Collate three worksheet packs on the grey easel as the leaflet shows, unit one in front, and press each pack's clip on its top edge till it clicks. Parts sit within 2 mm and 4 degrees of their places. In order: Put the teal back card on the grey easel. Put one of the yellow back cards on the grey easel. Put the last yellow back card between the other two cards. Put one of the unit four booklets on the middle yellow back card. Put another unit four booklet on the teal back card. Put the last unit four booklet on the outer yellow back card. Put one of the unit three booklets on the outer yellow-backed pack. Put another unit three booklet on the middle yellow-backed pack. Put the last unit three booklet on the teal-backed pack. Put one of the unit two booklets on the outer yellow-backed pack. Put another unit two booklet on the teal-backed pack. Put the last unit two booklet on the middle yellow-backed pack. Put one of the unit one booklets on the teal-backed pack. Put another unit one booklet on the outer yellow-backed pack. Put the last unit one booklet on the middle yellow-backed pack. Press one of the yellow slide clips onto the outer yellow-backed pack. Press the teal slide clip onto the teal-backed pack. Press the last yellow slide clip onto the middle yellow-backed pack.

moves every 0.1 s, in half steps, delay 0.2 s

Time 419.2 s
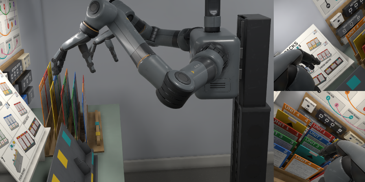C516 R461585673500600500400500504096t517487622i529606624m506607625r482607621e520573747 L449572569499600501600501495096t517513622i529394623m506393625r482393621e529579520

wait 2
Lr501511502
Lr504542495
Lr505563468
Lr504552450
Lr501525456
Lr500505478
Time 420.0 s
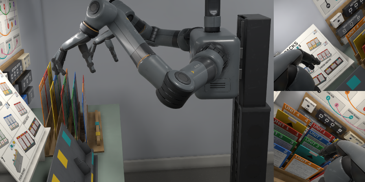C516 R461585673500600500400500504096t517487622i529606624m506607625r482607621e520573747 L449572569499600501600501496096t517513622i529394623m506393625r487449604e529579520

Lr500501493
Lr500499495
B503500494
B509500480
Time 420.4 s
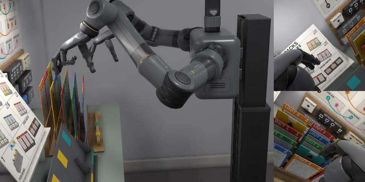C516 R461585673500600500400500504096t517487622i529606624m506607625r482607621e520573747 L449572569499600501600501496096t517513622i529394623m506393625r487461570e529579520

R498502502 B517499460
L493502507 B523499445
R493504509 B525499441
L497500507 B524499445
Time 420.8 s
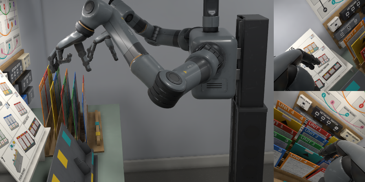C516 R461585680500600500401500510096t517487622i529606624m506607625r482607621e522573751 L442572576499600501599501490096t517513622i529394623m506393625r487460567e518579524

B519499456
B512499474
R505496493 L507498493
L505498491
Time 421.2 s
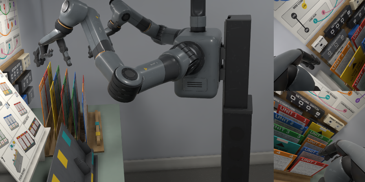C516 R458586705500600499404500528096t517487622i529606623m506607625r482607621e534573763 L421572607500600501596500472096t517513622i529394623m506393625r487460567e487579541

hold
hold
hold
hold
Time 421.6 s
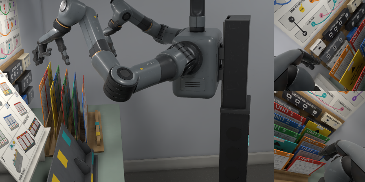C516 R459585704500600500404500528096t517487622i529606623m506607625r482607621e533573763 L422572605500600501596501472096t517513622i529394623m506393625r487460567e488579540

hold
hold
hold
hold
